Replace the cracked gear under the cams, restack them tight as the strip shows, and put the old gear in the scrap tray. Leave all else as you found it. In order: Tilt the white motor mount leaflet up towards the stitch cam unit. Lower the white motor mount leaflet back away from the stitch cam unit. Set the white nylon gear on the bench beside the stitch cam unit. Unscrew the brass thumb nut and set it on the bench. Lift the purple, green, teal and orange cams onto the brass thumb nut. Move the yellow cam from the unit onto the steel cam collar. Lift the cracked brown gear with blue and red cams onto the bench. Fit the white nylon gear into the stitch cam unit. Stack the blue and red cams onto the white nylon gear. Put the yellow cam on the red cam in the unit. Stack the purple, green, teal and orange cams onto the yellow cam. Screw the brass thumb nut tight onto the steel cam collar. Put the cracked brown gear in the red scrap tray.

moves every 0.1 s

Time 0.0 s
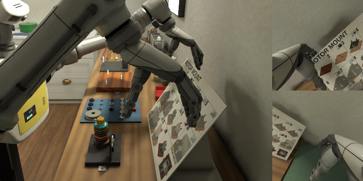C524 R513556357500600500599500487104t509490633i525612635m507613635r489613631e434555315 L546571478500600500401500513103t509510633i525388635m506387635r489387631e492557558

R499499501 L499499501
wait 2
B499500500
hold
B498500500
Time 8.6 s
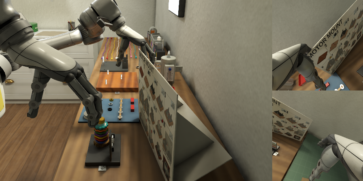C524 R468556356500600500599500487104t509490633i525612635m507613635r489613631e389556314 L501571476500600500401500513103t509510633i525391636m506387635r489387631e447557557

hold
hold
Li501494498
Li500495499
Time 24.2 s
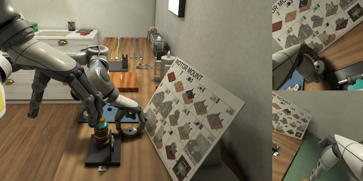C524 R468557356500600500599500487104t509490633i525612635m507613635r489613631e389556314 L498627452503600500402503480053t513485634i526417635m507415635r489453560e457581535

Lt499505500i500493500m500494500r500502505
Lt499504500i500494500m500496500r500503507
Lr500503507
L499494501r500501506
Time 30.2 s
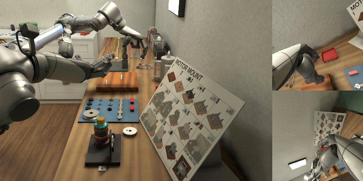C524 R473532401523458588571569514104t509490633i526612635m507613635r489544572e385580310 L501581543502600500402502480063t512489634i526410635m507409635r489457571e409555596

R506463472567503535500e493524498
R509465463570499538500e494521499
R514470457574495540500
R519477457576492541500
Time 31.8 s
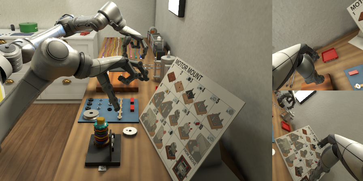C524 R496572414551586509565455561104t509490633i526612635m507613635r489544572e412583327 L501581543502600500402502480063t512489634i526410635m507409635r489457571e409555596

R469539535499496529500
R469534529497496525500
R470529524496496522500
R473522518496497519500
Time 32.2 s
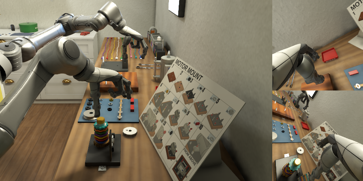C524 R482587426517598506573483566104t509490633i526612635m507613635r489544572e419579333 L501581543502600500402502480063t512489634i526410635m507409635r489457571e409554596

R476517513496497515500
R481512509496498511500
R486508506497498507500
R492503503499499504500
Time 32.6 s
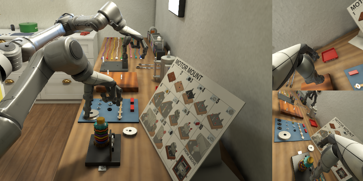C524 R475592430503600501572497569104t509490633i526612635m507613635r489544572e422577336 L501581543502600500402502480063t512489634i526410635m507409635r489457571e409554596

R496500500
hold
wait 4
R498498498
hold
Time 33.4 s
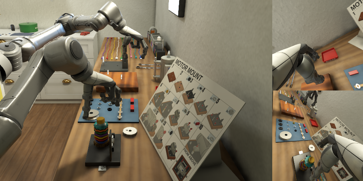C524 R474592430502600502572498569104t509490633i526612635m507613635r489544572e422577336 L501581543502600500402502480063t512489634i526410635m507409635r489457571e409554596

hold
hold
R499503499t501504501i500497501m500498500
R499506499t501507501i500494501m500494500
R498507499t502510500i500491500m500491500
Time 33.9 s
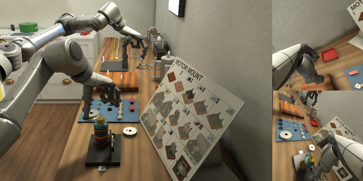C524 R474594429502600502572498569100t509494634i526609636m506611635r489544572e421578336 L501581543502600500402502480063t512489634i526410635m507409635r489457571e409554596

R498507499t502510500i500490500m500490500
R498507499t502510500i500491499m500489500
R499507499t502510500i500491500m500489500
R499506499t502511500i500490500m500489500
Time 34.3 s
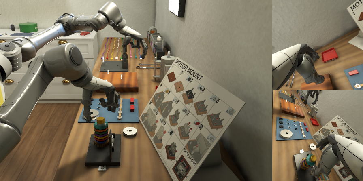C524 R474596429502600502572498569077t511505634i526598635m506599635r489544572e421580336 L501581543502600500402502480063t512489634i526410635m507409635r489457571e409554596

R499505499t502511500i500489500m500489500
R499505500t502510500i500489500m500489500
R499505500t502510500i500489500m500489500
R499504499t501509500i500489500m500489500
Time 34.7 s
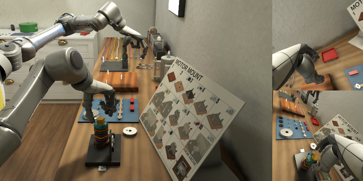C524 R474599430502600502572498569048t513519634i526583636m506583635r489544572e421582336 L501581543502600500402502480063t512489634i526410635m507409635r489457571e409554596

R498504499t501509500i500489500m500489500
R498503499t501509500i500489500m500489500
R499502499t501509500i500489500m500489500
R499502499t501509501i500494500m500495500
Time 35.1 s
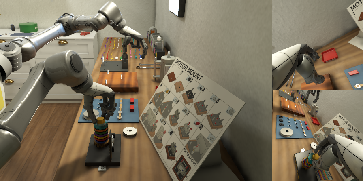C524 R474601429502600502572498569026t515528634i526571636m506571635r489544572e420583335 L501581543502600500402502480063t512489634i526410635m507409635r489457571e409554596

R499502499t501508501i500494500m500495500
Rt500504498i499495498m500496498r500500499
Rt502519492i498487496m500489495r500500497
Rt503532485i496482492m499483491
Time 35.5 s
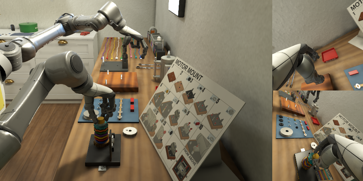C524 R474601430502600502572497569019t516532635i526567636m506567636r489544571e420583335 L501581543502600500402502480063t512489634i526410635m507409635r489457571e409554596

Rt504534485i496481493m499483492r500500497
Rt504536483i496480492m499482492r500500497
Rt504537483r500500497
R499499499500500500500t504536482i497479491m500482491r500500497
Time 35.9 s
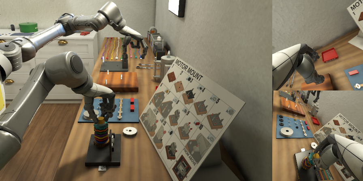C524 R474602430502600502572497569016t516534633i525566635m505566635r489544567e420584335 L501581543502600500402502480063t512489634i526410635m507409635r489457571e409554596

R499499499500498500500t504536483r500501497
R499499499500486500500t503535483r500501497
R499499499500473500500t503534484i497480492m501483492r500501497
R499499499500467500500t503534484r500501497
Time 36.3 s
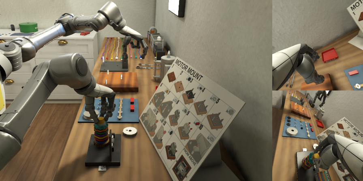C524 R474602429501600502557498582015t516534633i525566635m504565634r489545563e420583335 L501581543502600500402502480063t512489634i526410635m507409635r489457571e409554596

R499499499500466500500t503533485
R499499499500466500500t502533485r500501498
R499499499500466500500t502532485i496481492m500484492r500501499
R499499499500465500500t502532486
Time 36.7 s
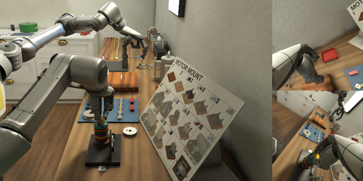C524 R474602429500600502510498599015t516534633i526566635m506566635r489546560e424584339 L501581543502600500402502480063t512489634i526410635m507409635r489457571e409554596

R498499500500467500500t502532486
R498499500500480500500t502533485
R499499499500493500500t502534485
Rt502535484i497481492m500484492
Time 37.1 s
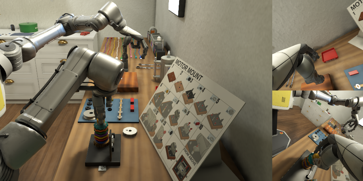C524 R474602429499600503479497598016t516534633i525566635m505566634r489546560e428584345 L501581543502600500402502480063t512489634i526410635m507409635r489457571e409554596

R498499499t502536483i497480492m500483492
Rt501528489i498485494m500487494
Rt500510497i499495498m501496498
R498498499t500499500i499501500m501500500
Rm500501500
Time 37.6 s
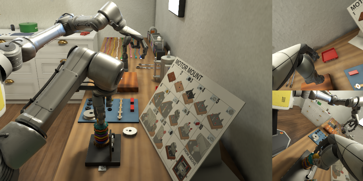C524 R474602429499600503479497598018t516532633i526567635m506567635r489546560e428584345 L501581543502600500402502480063t512489634i526410635m507409635r489457571e409554596

Ri500501500
Rt500500499i500501500m500501500
Rt500499500i500502500m500502500
hold
R498499499t500499500m500501499
R491499497
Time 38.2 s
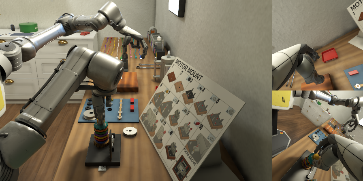C524 R473601429500600503480497598023t515530633i525569635m505569635r489546560e428584345 L501581543502600500402502480063t512489634i526410635m507409635r489457571e409554596

R484500497r500499502
R488499505m500499500
R500499514
R520499513t500501501i500501500m501500501r500499504
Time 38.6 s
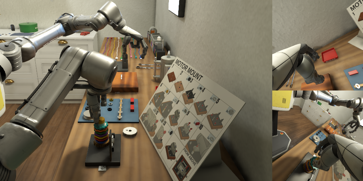C524 R470601431500600502480498598026t515527634i525569635m505570634r489545562e427584345 L501581543503600500402503480063t512489634i526410635m507409635r489457571e409554596

R534499505r500499504
R529500493t502510499
R512500480t501506499r500500502
R486499475t500501500r500499503
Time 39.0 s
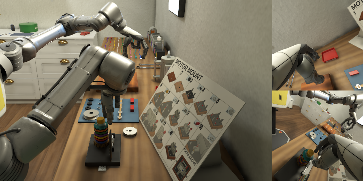C524 R481602429499600502480497598023t515531634i526570635m506570635r489544566e430583349 L502582544502600500402502479063t512489634i526410635m507409635r489457571e409554596

R466499480m500501500r500499504
R460500493
R467500505499499501500i500486497
R488499516i500496499m501489497
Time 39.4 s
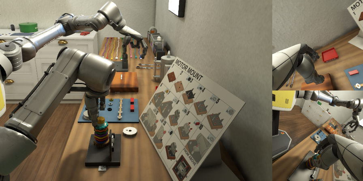C524 R469601426500600503480497598027t515531634i526572636m506576637r489543570e424585340 L501581544502600500402502479063t512489634i526410635m507409635r489457571e409554596

R510499523i500499500m501496499
R529500518i500502501m501499500r500500501
R537500506e515492523
R529500492t502510499m500501500e508494512
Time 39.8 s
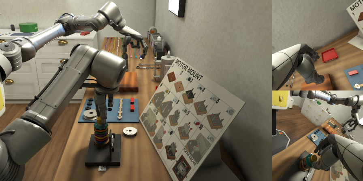C524 R475601432499600502480498598031t514523635i526570635m507570635r489543570e430583349 L501581543503600500402503480063t512489634i526410635m507409635r489457571e409554596

R510500479e497500495
R485499475t500501500e487505480
R467498480e481504472
R461499493i501491498
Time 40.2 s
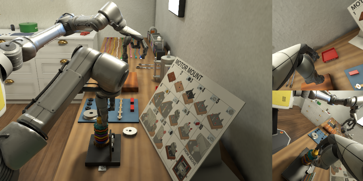C524 R475601426500600503480497598032t515531634i527581637m505577636r489543571e426584343 L501582544502600500402502479063t512489634i526410635m507409635r489457571e409554596

R467500505i499486498
R488500516i499496499m501489497
R510499523i499500500m500497499
R529499518i500502500
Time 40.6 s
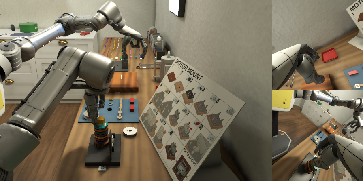C524 R469601431499600502480498598023t515530634i525569635m507570635r489543571e427584344 L501581543503600500402503480063t512489634i526410635m507409635r489457571e409554596

R536500506m500501501
R528500492t502510499
R510499479t501505499
R485498474t500501499
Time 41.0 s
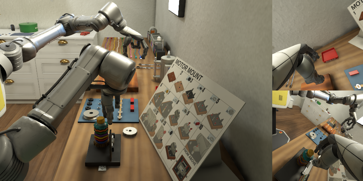C524 R481601429499600502480498598023t515531634i526571635m507571635r489543571e430583349 L501582544502600500402502480063t512489634i526410635m507409635r489457571e409554596

R467499480
R462500493t500499500i501491499
R467500505i499486498m501494498
R488500516i500496500m501489497
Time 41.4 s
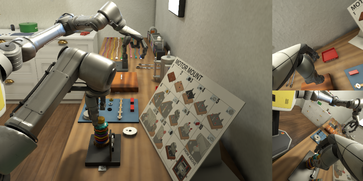C524 R469601426500600502480498598027t515531634i526572636m507576637r489543571e424585341 L501581544502600500402502479063t512489634i526410635m507409635r489457571e409554596

R510500523i500499500m500496499
R528500518i500502500m500499500e518494526
R536499506m500501500
R528499492t502510499i500501500
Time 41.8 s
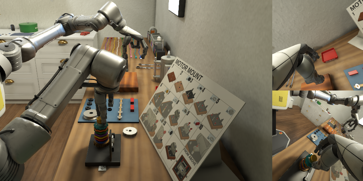C524 R475601432499600502480498598030t514523635i526570635m507569635r489543571e431583349 L501581543502600500402502480063t512489634i526410635m507409635r489457571e409554596

R510499479
R485499474t500501500
R467499480
R462500493i501491498
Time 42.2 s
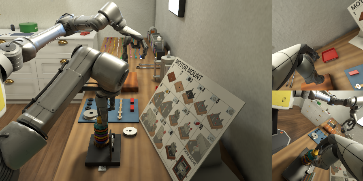C524 R475601426500600503480497598032t515531634i526582637m506576636r489543571e427584343 L501581544502600500402502479063t512489634i526410635m507409635r489457571e409554596

R467500505i499486498m501494499
R487500516i500496499m500489497
R509499523i500500501m500496499
R529500518i500502500m500499500
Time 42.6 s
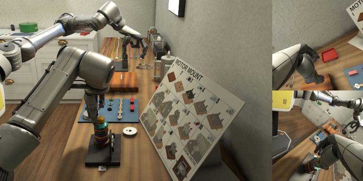C524 R469601431499600502480498598023t515530634i526569635m507570635r489543571e427584344 L501581543503600500402503480063t512489634i526410635m507409635r489457571e409554596

R537499505m500501501
R528500492t502510499e508494512
R510500479m500501500
R485498475t500501500
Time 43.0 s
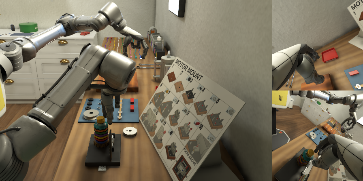C524 R481601429499600502479498598023t515531634i526571635m507570635r489543571e430582348 L501582544502600500402502480063t512489634i526410635m507409635r489457571e409554596

R467498480
R461500493i501491499
R467500505i499486499
R488500516i500496500m501489498
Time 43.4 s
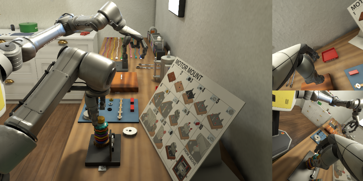C524 R468601427500600502480498598025t515531634i526571635m507573636r489543571e424584340 L501581543503600500402503480063t512489634i526410635m507409635r489457571e409554596

R510499523i500499500
R529500518i500502500m500499500
R536500506m500501500
R528500492t502510498
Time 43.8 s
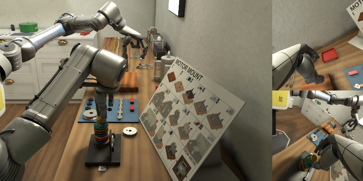C524 R477601433499600502480497598027t515527635i526570636m507570635r489543571e431583349 L501581543502600500402502480063t512489634i526410635m507409635r489457571e409554596

R510499479
R485498474t500501500e487500479
R469499481e482502473
R476500497i501491498
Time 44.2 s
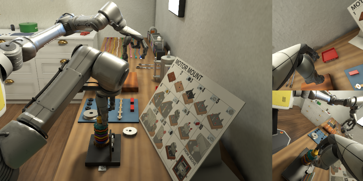C524 R476601426500600503480497598032t515531634i526582637m506575637r489543571e427583343 L501581544502600500402502479063t512489634i526410635m507409635r489457571e409554596

R492500510i499485498
R501500510i499491498m501490498
R501500505i500498500m500493498
Rm500497499
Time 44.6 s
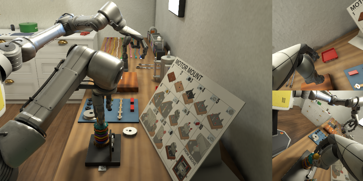C524 R474601429499600502480498598023t515531634i525568635m507571636r489543571e428583345 L501581543502600500402502480063t512489634i526410635m507409635r489457571e409554596

Ri500501500
R498499499i500501500
R490499497i500501500
R484499497i500501500
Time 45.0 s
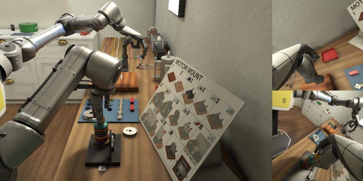C524 R472601429499600502480498598023t515531635i526570635m507571635r489543571e427583344 L501581543502600500402502480063t512489634i526410635m507409635r489457571e409554596

R488499505i500501500
R500499514
R520499513m500501500
R534499505
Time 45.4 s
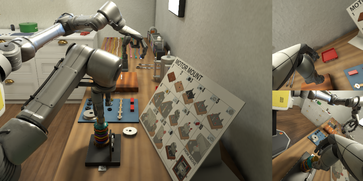C524 R475600432499600502480498598030t514524635i526570635m507569635r489543571e429583347 L501581543503600500402503480063t512489634i526410635m507409635r489457571e409554596

R529501493t502510498
R511500480t501505499
R485498475t500501499m500501500
R467498480t500499500
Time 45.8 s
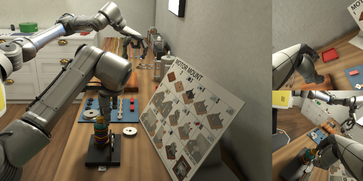C524 R477601427499600503480497598029t515531634i525582637m507571635r489543571e429583346 L501581544502600500402502479063t512489634i526410635m507409635r489457571e409554596

R461500493
R467500505i499486498m501494499e493499490
R488500516i500496499m500489497e506497508
R510499523i500499500m500497499
